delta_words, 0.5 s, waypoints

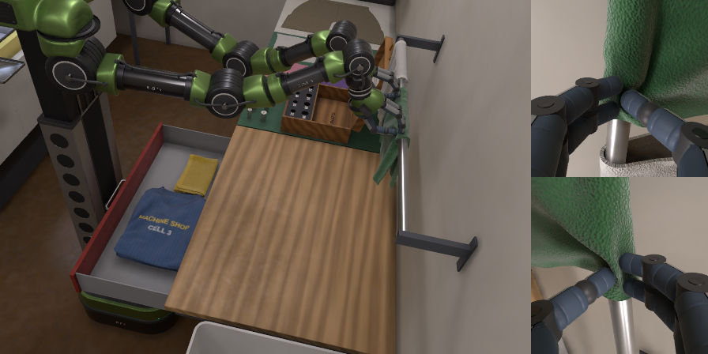R 418 749 947, 81 56 -17, 54 -83 -11, 4, tips 0 -12 144, 12 8 147, -12 10 147. L 449 754 1123, 92 34 -20, -33 94 8, 0, tips 0 10 145, 12 -6 147, -12 -7 147. Base. Camera 2128, 6 71 70, 100 -9 0

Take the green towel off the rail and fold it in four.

R right 1 down 3 tipaway 0 open 50t500477501i500527500m500525500 L right 2 down 2 tipaway 0 open 53t500526500i500473500m500472500 B500500500
